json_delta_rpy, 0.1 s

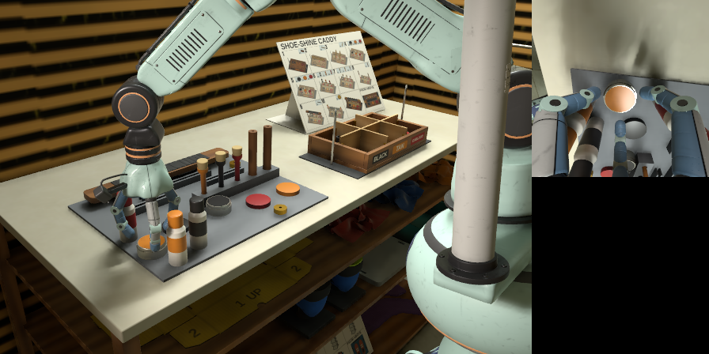R 409 387 48, 0 0 -100, 92 -38 0, 63, tips 0 -40 146, 34 20 146, -34 20 146. Base. Camera -281 782 527, 64 -64 -43, -70 -71 2

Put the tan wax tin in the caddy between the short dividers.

{"arm": {"position": {"x": -0.1, "y": 0.0, "z": -4.0}}}
